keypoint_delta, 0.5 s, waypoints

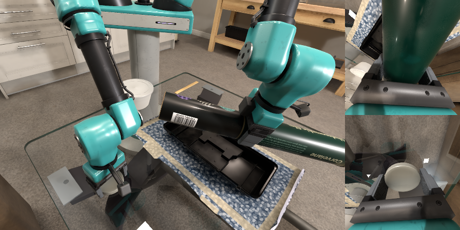R -152 485 273, 0 100 0, -60 0 -80, 76. L 215 308 333, -15 97 16, -14 14 -98, 72. Camera 502, 4 63 77, 100 -7 0

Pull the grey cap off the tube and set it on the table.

R500502500494501492506501508 L500500500501498509499501490
